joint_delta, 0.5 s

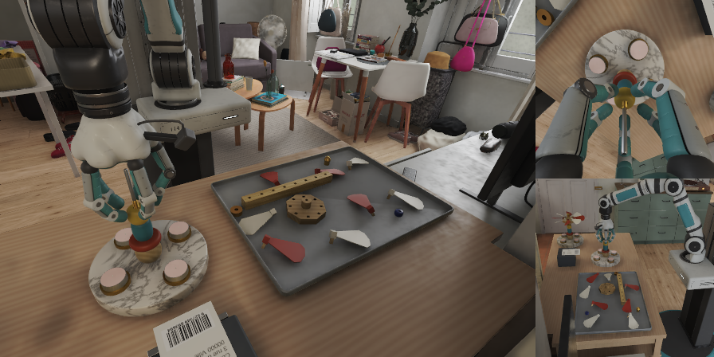R joints 25 22 93 0 65 70, 562 -234 149, 0 0 -100, -8 -100 0, 39, tips 0 -27 147, 26 -9 146, 16 22 147, -16 22 147, -26 -8 147. Torso joints 580. Base. Camera 959 -258 431, -68 47 -56, 55 83 3

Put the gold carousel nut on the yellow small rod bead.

R490453435500611385499t500500500i500500500m500500500r500500500l500500500
